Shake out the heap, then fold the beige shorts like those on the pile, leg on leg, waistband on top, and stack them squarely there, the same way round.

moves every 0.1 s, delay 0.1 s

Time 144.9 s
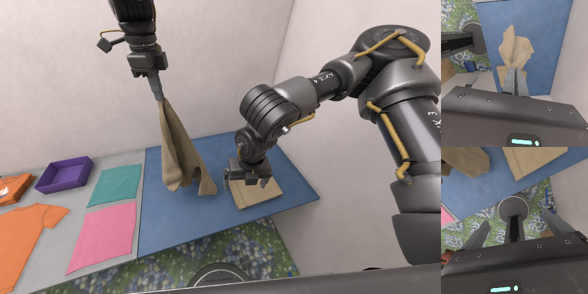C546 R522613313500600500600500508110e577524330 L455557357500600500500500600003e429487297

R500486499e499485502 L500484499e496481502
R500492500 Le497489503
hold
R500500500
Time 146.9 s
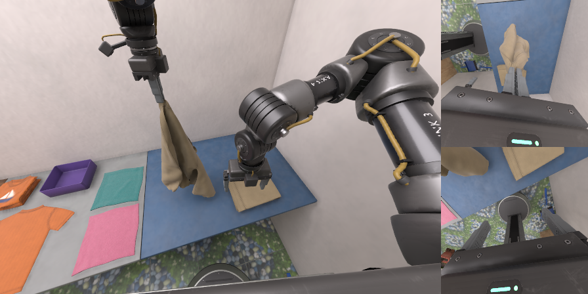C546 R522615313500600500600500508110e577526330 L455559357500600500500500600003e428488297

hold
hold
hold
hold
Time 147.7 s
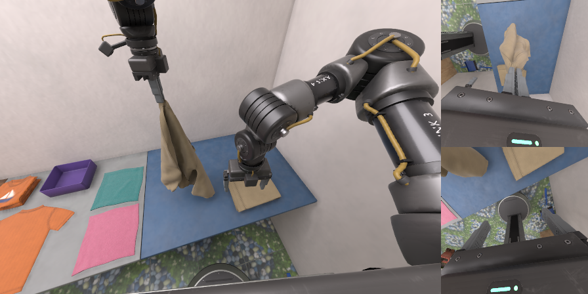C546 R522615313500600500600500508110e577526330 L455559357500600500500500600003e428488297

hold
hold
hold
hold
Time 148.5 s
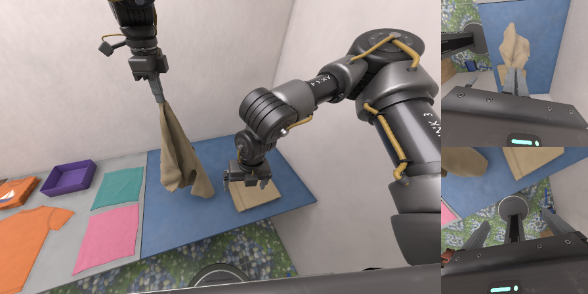C546 R522615313500600500600500508110e577526330 L455559357500600500500500600003e428488297

hold
hold
hold
hold
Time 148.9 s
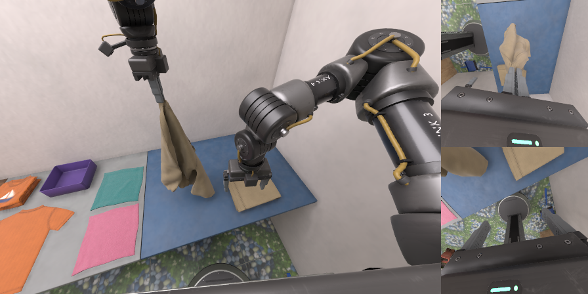C546 R522615313500600500600500508110e577526330 L455559357500600500500500600003e428488297

hold
hold
hold
hold
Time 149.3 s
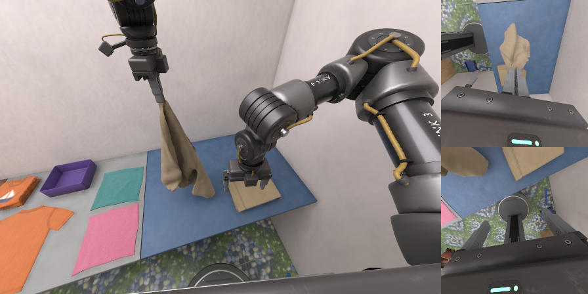C546 R522615313500600500600500508110e577526330 L455559357500600500500500600003e428488297

hold
hold
hold
hold
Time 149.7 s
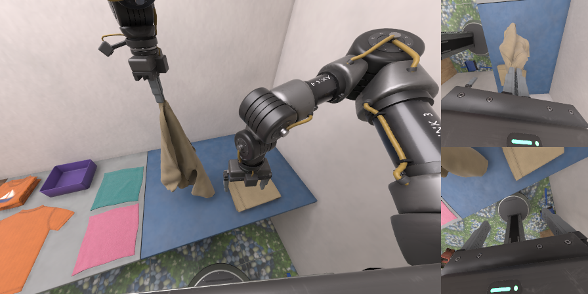C546 R522615313500600500600500508110e577526330 L455559357500600500500500600003e428488297

hold
hold
hold
hold
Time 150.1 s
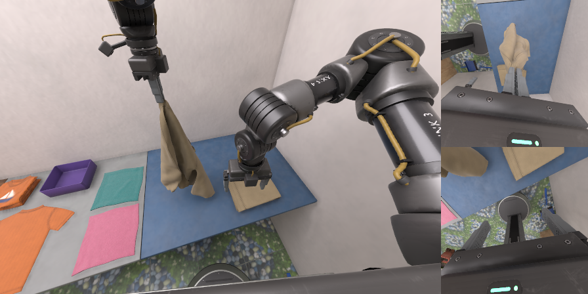C546 R522615313500600500600500508110e577526330 L455559357500600500500500600003e428488297

hold
hold
hold
hold
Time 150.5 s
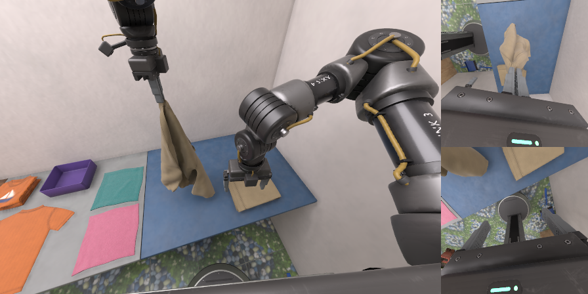C546 R522615313500600500600500508110e577526330 L455559357500600500500500600003e428488297

hold
R500501500499502501460 L500499499500501500500
R500501501499504503500e507497498 L500498499500502500500
R500502502498507505500e513495497 L501498499500503500500
R500503503497509506500 L501498499500504500500
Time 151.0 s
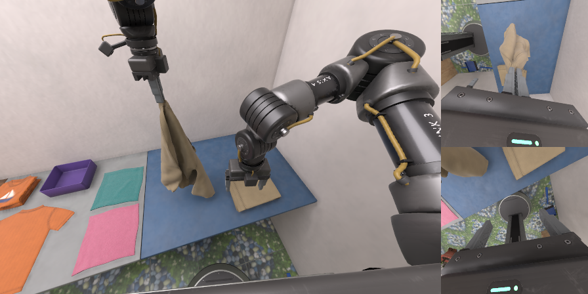C546 R522615313499600499600502506092e578526330 L455559357500600500502500600003e428488297

R499505504495512508500 L501498499500505500500
R499505506494515510500 L500498499500506500500
R498505506494516511500 L500498499500507500500
R498505506494516511500 L500498499500508500500
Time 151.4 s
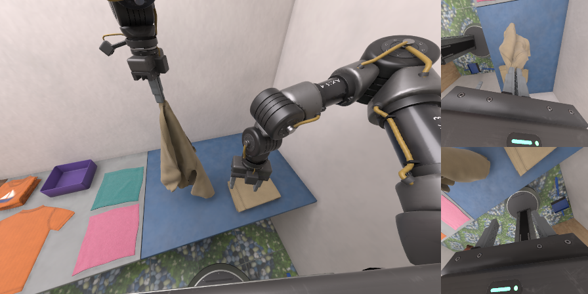C546 R522617314488599494599511491070e587529330 L455559357500600501508500600003e428488297

R498505506494516511500 L500498499500508500500
R498505506494516511500 L500498498500507500500
R498505506494516511500 L500498498500507500500
R498505506494516511500 L501497498500507500500
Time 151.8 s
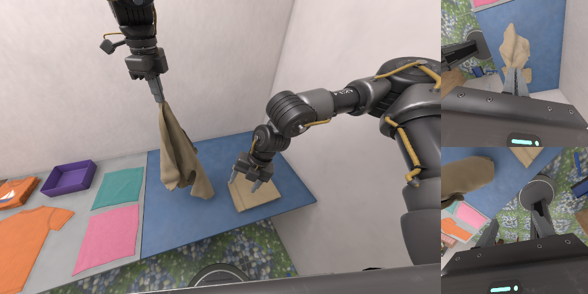C546 R521619317472596491592523468070e599537328 L455558356500600500518500598003e428487296

R499505507494516511500 L501497499500508500500
R499505508494516511500 L501498499500508500500
R498504507494517511500 L500498499500508500500
R498504507494516511500 L500498498500507500500
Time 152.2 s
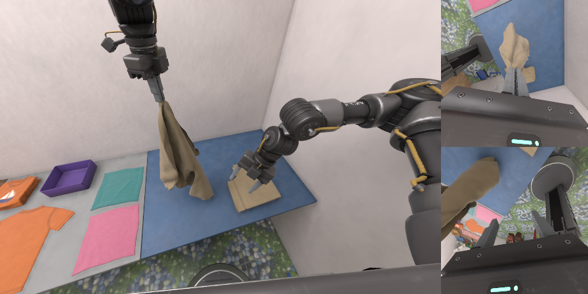C546 R520621320457590490579532447070e610546325 L455558356500600500528500596003e429486296

R498504507494516511500 L499498498500507500500
R499504508495516511500 L499498498500507500500
R498504508495516511500 L500498499500507499500
R499504508494516511500 L501498499500507499500
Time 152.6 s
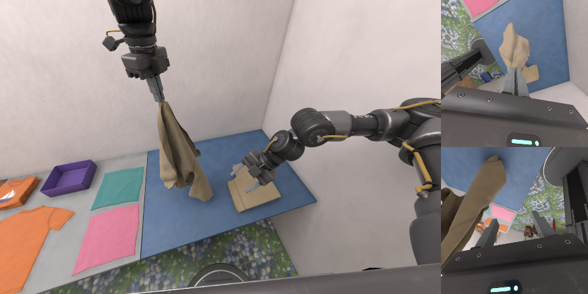C546 R520623323443582494560537429070e620554320 L455557356500600500537500593003e429485295

R499504508494516511500 L500498499500508500500
R499504508494516511500 L500497499500508500500
R499504508494516511500 L500497498500507500500
R499504509494516511500 L500497498500507500500
